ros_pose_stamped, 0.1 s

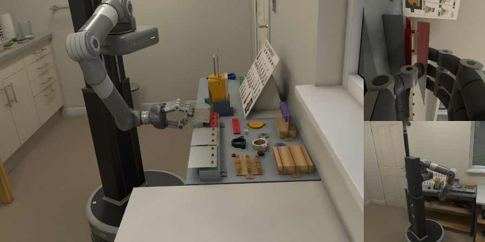R 439 -52 851, 87 49 3, -3 -2 100, 0, tips 0 -10 174, 30 8 176, 0 8 177, -30 8 176. Base. Camera 1304 -1263 1457, -55 74 -39, 82 56 -10
pose: {position: {x: 0.4386, y: -0.0522, z: 0.8510}, orientation: {x: 0.349, y: 0.601, z: 0.621, w: 0.362}}
gripper: {position: 0.0000}
thumb: {thumb_x: 0.0000, thumb_y: -0.0101, thumb_z: 0.1736}
index: {index_x: 0.0303, index_y: 0.0078, index_z: 0.1763}
middle: {middle_x: 0.0000, middle_y: 0.0077, middle_z: 0.1767}
ring: {ring_x: -0.0303, ring_y: 0.0079, ring_z: 0.1763}
base: {forward: 0.0000, left: 0.0000, turn_left: 0.000}

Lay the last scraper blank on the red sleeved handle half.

pose: {position: {x: 0.4575, y: -0.0414, z: 0.8460}, orientation: {x: 0.349, y: 0.600, z: 0.622, w: 0.362}}
thumb: {thumb_x: 0.0000, thumb_y: 0.0114, thumb_z: 0.1631}
index: {index_x: 0.0303, index_y: -0.0096, index_z: 0.1674}
middle: {middle_x: 0.0000, middle_y: -0.0106, middle_z: 0.1669}
ring: {ring_x: -0.0303, ring_y: -0.0096, ring_z: 0.1673}
